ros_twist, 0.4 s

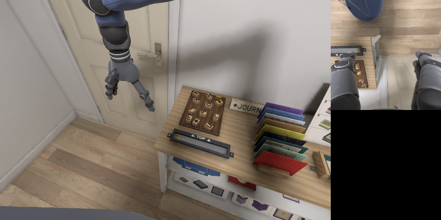R 473 348 241, 0 0 -100, 0 100 0, 152, tips 0 -92 177, 15 90 178, -15 90 178. Base. Camera 128 34 663, 61 29 -73, 43 -90 0

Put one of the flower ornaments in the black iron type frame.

twist: {linear: {x: 0.029, y: -0.040, z: 0.001}, angular: {x: 0.00, y: 0.01, z: 0.64}}
gripper: {position: 0.131}
thumb: {thumb_x: 0.000, thumb_y: 0.039, thumb_z: -0.001}
index: {index_x: 0.000, index_y: -0.042, index_z: -0.001}
middle: {middle_x: 0.000, middle_y: -0.042, middle_z: -0.001}
cmd_vel: {linear: {x: 0.000, y: 0.000}, angular: {z: 0.000}}
